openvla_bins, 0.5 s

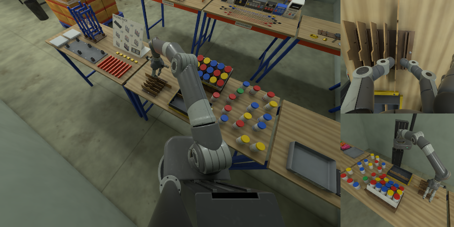R -115 -348 1025, -6 41 91, 54 -75 38, 11, tips 0 -18 175, 30 125 157, 0 16 178, -30 124 157. Base. Camera 858, 0 -45 -89

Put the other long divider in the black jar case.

127 134 137 128 128 128 19 128 128 128 128 128 128 128 128 128 128 128 128 128 128 128
